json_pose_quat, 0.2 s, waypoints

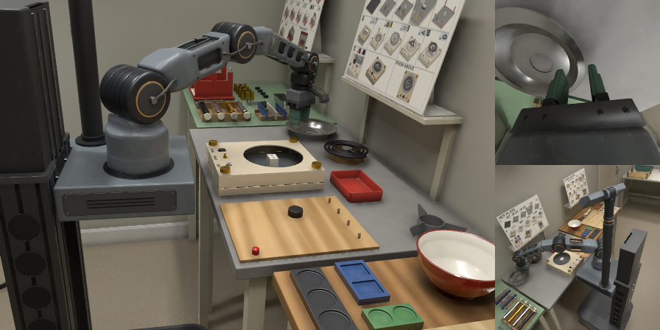R 561 384 66, 0 0 -100, -79 -61 0, 35. Base. Camera 111 -964 501, 19 90 -40, 98 -19 5
{"arm": {"position": [0.561, 0.384, 0.066], "rotation": [0.000, -0.897, 0.443, -0.001], "gripper": 0.035}, "base": [0.000, 0.000, 0.000]}

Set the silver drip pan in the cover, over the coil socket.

{"arm": {"position": [0.559, 0.379, 0.036]}, "base": [-0.001, 0.000, 0.000]}
